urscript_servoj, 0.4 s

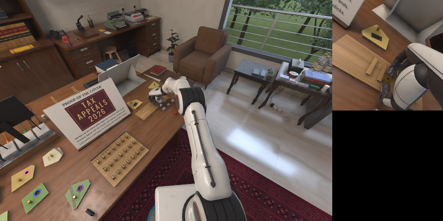R joints -5 64 60 34 42 -85, 833 176 0, 0 1 -100, 68 74 1, 7, tips 25 45 154, 25 85 156, 9 61 93, -14 58 83, -31 58 75. Torso joints 504. Base. Camera 23 151 808, 68 -5 -73, -8 -100 0
servoj([-0.0859, 1.1100, 1.0429, 0.5949, 0.7286, -1.4913])
rq_move(242)
set_thumb([0.025, 0.045, 0.154])
set_index([0.025, 0.085, 0.156])
set_middle([0.009, 0.061, 0.093])
set_ring([-0.014, 0.058, 0.083])
set_little([-0.031, 0.058, 0.075])
set_torso([0.504])
set_base([0.000, 0.000, 0.0000])

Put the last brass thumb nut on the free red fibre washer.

servoj([-0.0840, 0.9754, 1.2068, 0.6236, 0.6488, -1.4226])
rq_move(255)
set_thumb([0.026, 0.053, 0.152])
set_index([0.026, 0.078, 0.153])
set_middle([0.009, 0.064, 0.089])
set_ring([-0.015, 0.060, 0.080])
set_little([-0.031, 0.060, 0.072])
set_base([0.000, 0.000, 0.0002])
